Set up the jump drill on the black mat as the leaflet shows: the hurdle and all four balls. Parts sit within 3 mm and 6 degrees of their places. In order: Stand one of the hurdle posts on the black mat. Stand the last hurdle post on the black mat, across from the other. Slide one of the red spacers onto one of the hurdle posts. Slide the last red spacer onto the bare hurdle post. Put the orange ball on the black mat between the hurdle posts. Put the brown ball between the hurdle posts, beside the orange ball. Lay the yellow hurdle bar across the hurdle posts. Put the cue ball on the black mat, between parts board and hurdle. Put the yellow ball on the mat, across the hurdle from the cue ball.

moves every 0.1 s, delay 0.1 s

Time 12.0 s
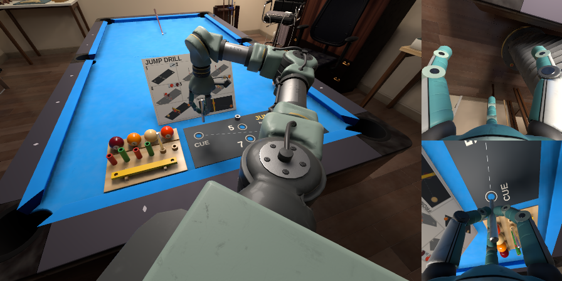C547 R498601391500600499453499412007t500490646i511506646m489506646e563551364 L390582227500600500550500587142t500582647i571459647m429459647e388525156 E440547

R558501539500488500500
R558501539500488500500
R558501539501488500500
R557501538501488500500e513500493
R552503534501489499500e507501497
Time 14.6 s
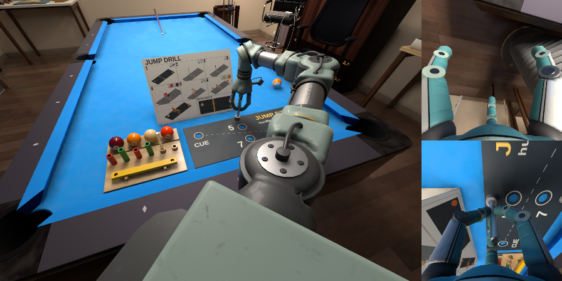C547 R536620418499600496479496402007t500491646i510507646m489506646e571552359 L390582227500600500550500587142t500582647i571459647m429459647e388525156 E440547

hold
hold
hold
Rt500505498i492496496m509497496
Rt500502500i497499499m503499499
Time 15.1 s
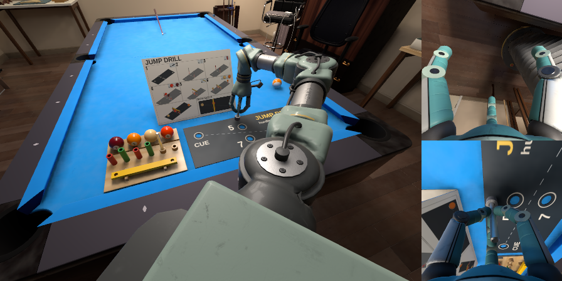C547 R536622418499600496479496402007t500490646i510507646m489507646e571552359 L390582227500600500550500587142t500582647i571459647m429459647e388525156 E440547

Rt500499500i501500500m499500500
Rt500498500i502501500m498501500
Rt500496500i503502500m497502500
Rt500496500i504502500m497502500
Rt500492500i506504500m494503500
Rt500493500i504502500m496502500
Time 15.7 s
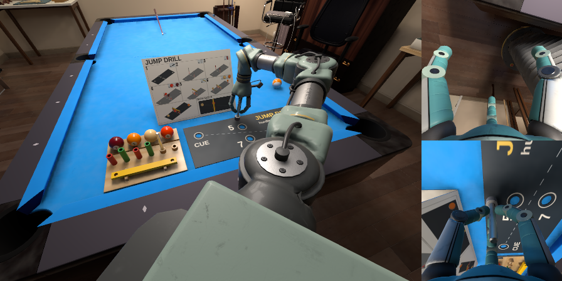C547 R536622418499600496479496402016t500486647i514509646m486509646e571552359 L390582227500600500550500587142t500582647i571459647m429459647e388525156 E440547

hold
hold
R500497499t500499500i501500500
R500489499
R500479499
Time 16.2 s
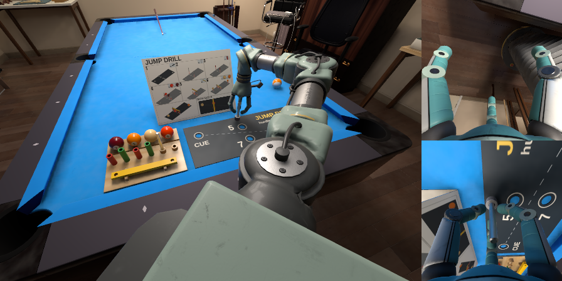C547 R536622418499600496479496402025t500480647i518510646m482510646e571552359 L390582227500600500550500587142t500582647i571459647m429459647e388525156 E440547

R500463498
R500449498
R497439496500501500500
R492436492500502500500
R479441485500504500500
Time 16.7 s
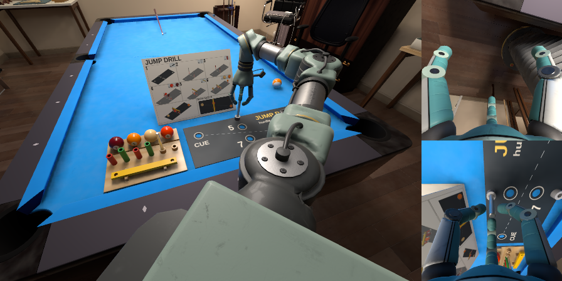C547 R535605417499600496479496402025t500479647i518510646m482510646e572550359 L390582226500600500550500587142t500582647i571459647m429459647e388525156 E440547

R467451477500506500500
R454467469501508499500
R448482464501509499500
R444493462501510499500
R444499461500510500500
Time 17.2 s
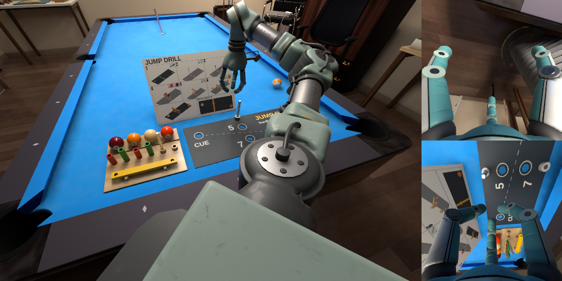C547 R519589407499600498469498405025t500479647i518510646m482510646e567549361 L390582227500600500550500587142t500582647i571459647m429459647e388525156 E440547

R443501461500510500500
R443502461500510500500
R443502461500511500500
R443502461500511500500e464501514 Le499501501
R444502461500511500500
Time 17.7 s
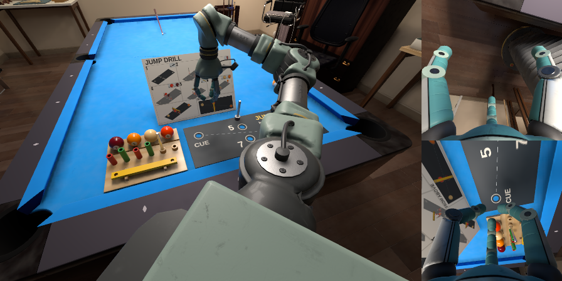C547 R495590391500600498455499411025t500479647i518510646m482510646e556551367 L390582227500600500550500587142t500582647i571459647m429459647e388525156 E440547

R444501462501510500500
R444501461500510500500
R443502461500510500500
R443502461500510501500
R445502462501510501500
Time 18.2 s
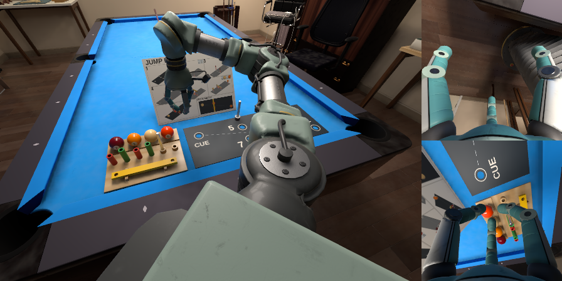C547 R471591375501600499442499418025t500479647i518510646m482510646e536552372 L390582227500600500550500587142t500582647i571459647m429459647e388525156 E440547

R452505466501509500500
R460508472501508500500
R473512481
R484514489500503501500
R494513495
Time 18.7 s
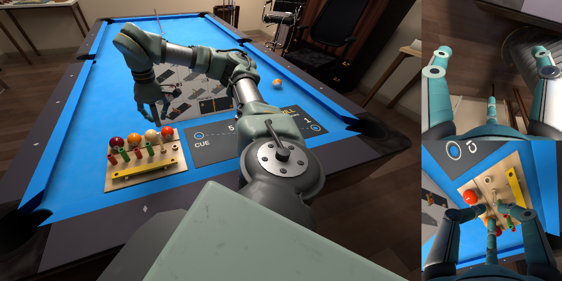C547 R453595364501600500434501425025t500479647i518510646m482510646e520556372 L390582227500600500550500587142t500582647i571459647m429459647e388525156 E440547

R498511497
R500507498
R500505499
R500502499500500500500
R501501499
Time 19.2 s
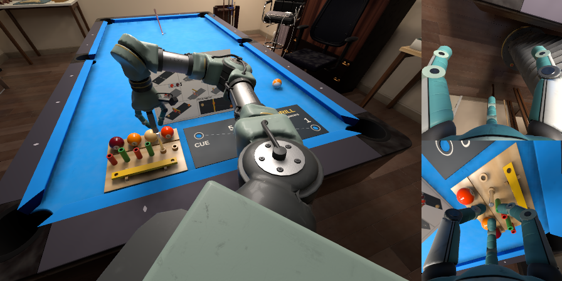C547 R451599363500600500433500426025t500479647i518510646m482510646e519558372 L390582226500600500550500587142t500582647i571459647m429459647e388525156 E440547

R501500499
hold
hold
hold
R501506500
R501514500
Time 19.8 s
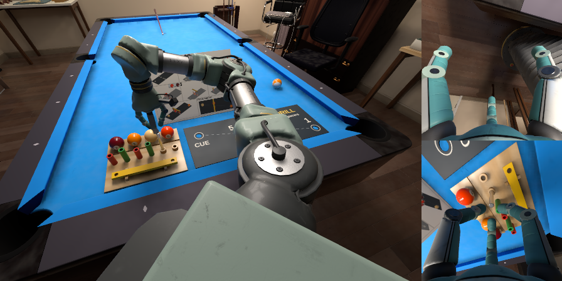C547 R452600363500600500433500426025t500479647i518510646m482510646e519559372 L390582226500600500550500587142t500582647i571459647m429459647e388525156 E440547

R501526500
R501533499
R501539499
R501539499
R500533499
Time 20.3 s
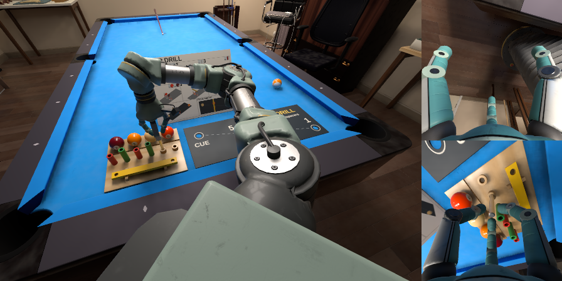C547 R452613363500600500433500426025t500479647i518510646m482510646e521566371 L390582227500600500550500587142t500582647i571459647m429459647e388525156 E440547

R500524499
R501513499
R501505499
hold
hold
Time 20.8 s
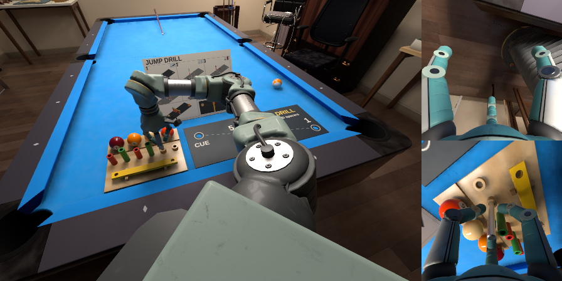C547 R452621363500600500433500426025t500479647i518510646m482510646e521570371 L390582226500600500550500587142t500582647i571459647m429459647e388525156 E440547

Rt500504500i497498500m503498500
Rt500505500i496498500m504498500
Rt500505500i496498500m504498500
Rt500505500i496498500m504497500
Rt500505500i496498500m504497500
Rt500505500i496498500m504497500
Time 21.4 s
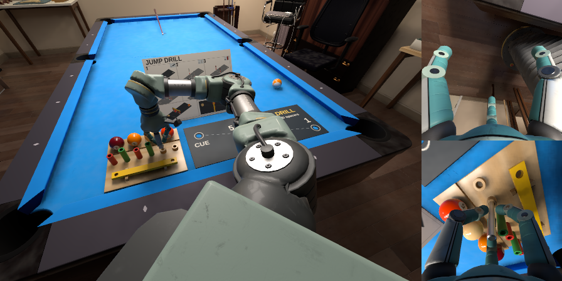C547 R452621363500600500433500426013t500487647i513508647m487507647e521570371 L390582226500600500550500587142t500582647i571459647m429459647e388525156 E440547

Rt500505500i496498500m505498500
Rt500501500i498499500m501500500
Rt500503498i496497497m505498497
Rt500506496i491495494m509495494
R501498499t500509495i489493493m512493493
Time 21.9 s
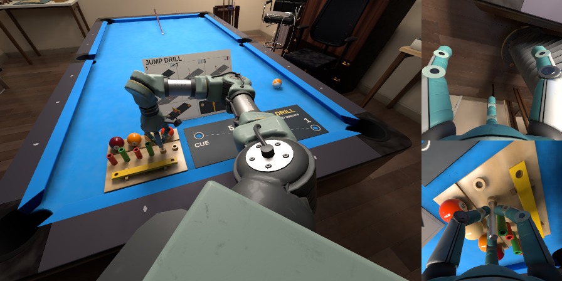C547 R452621363500600500433500426008t500489646i511506646m490506646e521570371 L390582227500600500550500587142t500582647i571459647m429459647e388525156 E440547

R501490499t500508496i489494494m510494494
R501479499
R503466500
R506457500
R516454500500498500500
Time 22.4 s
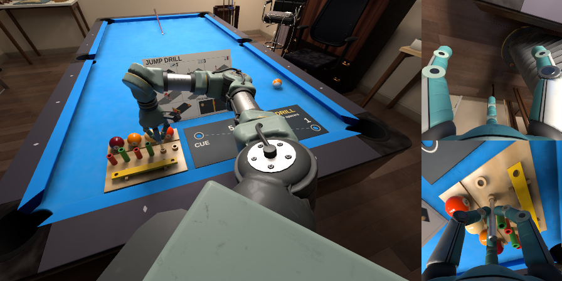C547 R452612363500600500433500426007t500490646i511506646m490506646e521565371 L390582226500600500550500587142t500582647i571459647m429459647e388525156 E440547

R528458500500496500500
R545470501500493500500
R558482503500491500500
R567492503500490500500
R571498503500490500500
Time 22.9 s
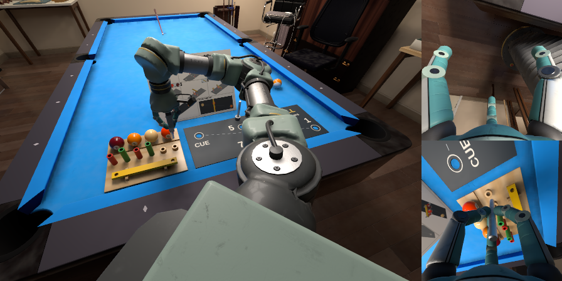C547 R470601364500600500440500420007t500490646i511506646m490506646e539557371 L390582226500600500550500587142t500582647i571459647m429459647e388525156 E440547

R571500503500490499500
R571501503500489499500
R570501503500489499500
R570501503500489500500
R570501503500490500500e564477459
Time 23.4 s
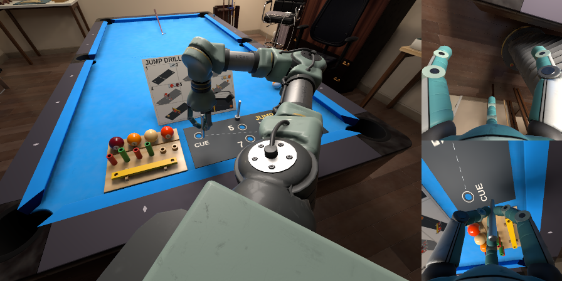C547 R500601366500600500454500411007t500490646i511506646m490506646e570548360 L390582227500600500550500587142t500582647i571459647m429459647e388525156 E440547

R571501503500490500500
R570501503500490500500
R570501502500489499500
R570501502500489499500e544482448
R569501502500489499500
